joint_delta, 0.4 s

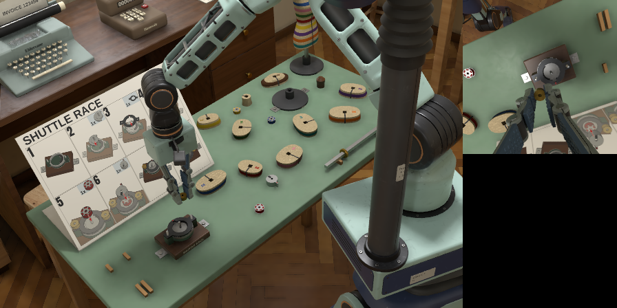R joints -23 43 44 102 -38 51 -111, 312 409 125, 0 -1 -100, -26 96 -1, 17. Torso joints 406. Base. Camera -658 535 1042, 74 -19 -65, -33 -94 -10

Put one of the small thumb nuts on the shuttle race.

R419563502439458516458495 B500500500
